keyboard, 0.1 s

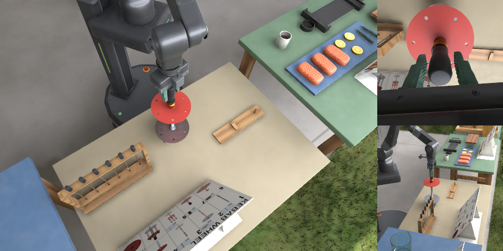R -35 677 455, 0 100 0, 71 0 71, 41. Base. Camera 1000, 3 89 45, 100 -3 0

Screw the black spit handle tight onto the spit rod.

> q12
